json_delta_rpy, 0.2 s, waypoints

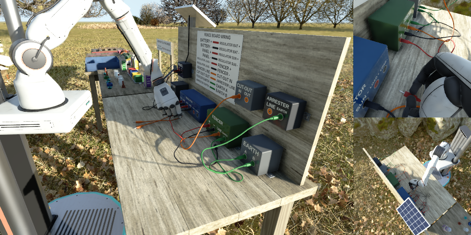R 604 240 29, 34 26 -90, 23 -95 -19, 0, tips 25 53 155, 26 78 157, 9 65 88, -15 61 79, -32 60 71. Base. Camera 520 -806 495, 6 91 -42, 100 -7 0

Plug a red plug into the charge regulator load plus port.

{"arm": {"position": {"x": 17.5, "y": 1.8, "z": 0.4}, "rotation": {"roll": -0.7, "pitch": 3.2, "yaw": 4.0}, "thumb": {"thumb_x": 2.0, "thumb_y": 13.0, "thumb_z": -7.0}, "index": {"index_x": 2.0, "index_y": -11.0, "index_z": -7.0}, "middle": {"middle_x": 0.0, "middle_y": 0.0, "middle_z": 0.2}, "ring": {"ring_x": -0.2, "ring_y": 0.6, "ring_z": -0.3}, "little": {"little_x": 0.5, "little_y": -0.2, "little_z": 0.0}}, "base": {"forward": -0.2, "left": -0.1, "turn_left": 0.0}}
